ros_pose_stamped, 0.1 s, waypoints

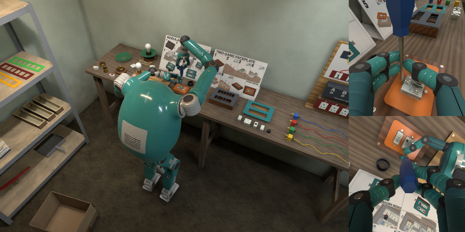R 505 63 1037, 0 8 -100, -57 82 6, 11, tips 0 -14 145, 12 17 146, -12 10 146. L 489 66 914, 38 -86 -33, -92 -40 -2, 2, tips 0 3 143, 12 -15 147, -12 -17 148. Base. Camera -874 -666 2171, 59 34 -73, 50 -87 0
right_pose: {position: {x: 0.5051, y: 0.0630, z: 1.0371}, orientation: {x: -0.300, y: 0.953, z: 0.038, w: 0.012}}
right_gripper: {position: 0.0111}
right_thumb: {thumb_x: 0.0000, thumb_y: -0.0145, thumb_z: 0.1445}
right_index: {index_x: 0.0115, index_y: 0.0171, index_z: 0.1460}
right_middle: {middle_x: -0.0115, middle_y: 0.0103, middle_z: 0.1461}
left_pose: {position: {x: 0.4895, y: 0.0660, z: 0.9143}, orientation: {x: 0.679, y: -0.452, z: 0.487, w: 0.312}}
left_gripper: {position: 0.0017}
left_thumb: {thumb_x: 0.0000, thumb_y: 0.0032, thumb_z: 0.1431}
left_index: {index_x: 0.0115, index_y: -0.0145, index_z: 0.1473}
left_middle: {middle_x: -0.0115, middle_y: -0.0166, middle_z: 0.1477}
base: {forward: 0.0000, left: 0.0000, turn_left: 0.000}

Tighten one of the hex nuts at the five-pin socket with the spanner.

right_pose: {position: {x: 0.5055, y: 0.0624, z: 1.0362}, orientation: {x: -0.304, y: 0.952, z: 0.039, w: 0.012}}
right_gripper: {position: 0.0000}
right_thumb: {thumb_x: 0.0000, thumb_y: 0.0019, thumb_z: 0.1367}
right_index: {index_x: 0.0115, index_y: -0.0029, index_z: 0.1371}
right_middle: {middle_x: -0.0115, middle_y: 0.0016, middle_z: 0.1423}
left_pose: {position: {x: 0.4869, y: 0.0650, z: 0.9140}, orientation: {x: 0.675, y: -0.449, z: 0.491, w: 0.319}}
left_gripper: {position: 0.0000}
left_thumb: {thumb_x: 0.0000, thumb_y: 0.0027, thumb_z: 0.1430}
left_index: {index_x: 0.0115, index_y: -0.0073, index_z: 0.1444}
left_middle: {middle_x: -0.0115, middle_y: -0.0084, middle_z: 0.1453}
base: {forward: 0.0001, left: 0.0002, turn_left: 0.000}
